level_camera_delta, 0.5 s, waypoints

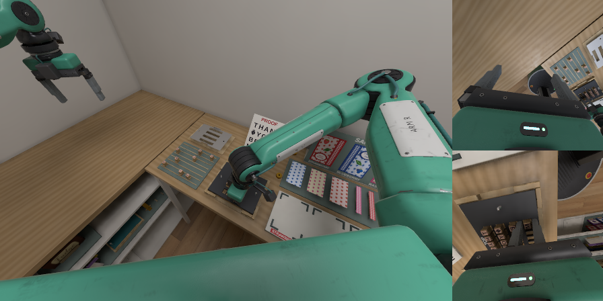R 50 527 227, 0 100 0, -50 0 -86, 21. L -478 265 458, 0 100 0, 99 0 12, 110. Camera 563, 0 76 65, 100 0 0

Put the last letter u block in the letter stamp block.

R468472516499500500504 L499500500500500500500
